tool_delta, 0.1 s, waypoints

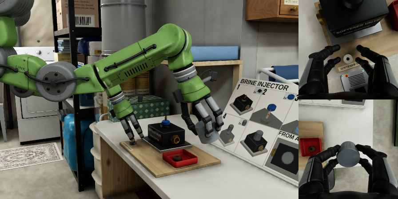R 154 228 753, 37 93 3, 42 -14 -90, 35, tips 18 -26 146, 18 25 146, -18 25 146, -18 -25 146. L -53 350 1079, 43 90 4, 11 0 -99, 40, tips 19 28 147, 18 -28 147, -18 -28 147, -18 28 147. Base. Camera 403, 0 19 98, 100 1 0

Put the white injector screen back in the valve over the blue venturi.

R500500501500499499485t499516495i505475491m505476491r505525490 L493500514501500500501t500499499i500500500m500499499r500500500 B500500500
